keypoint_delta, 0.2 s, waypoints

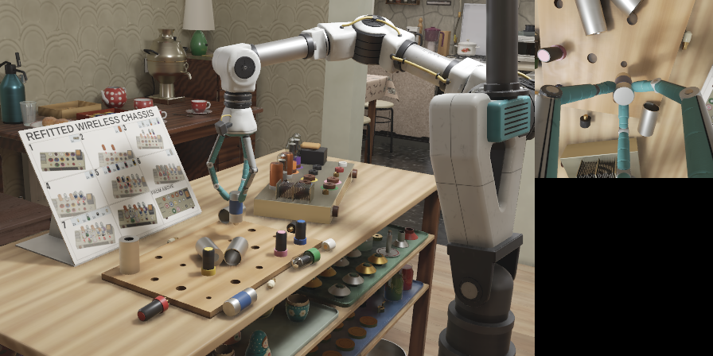R -57 432 1351, 0 100 0, -61 0 79, 24, tips 0 -19 198, 16 9 199, -16 9 199. Base. Camera 548, 1 28 96, 100 -3 0

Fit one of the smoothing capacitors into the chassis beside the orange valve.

R527458557492501510509501487t500519494i475485489m524487490 B500500500
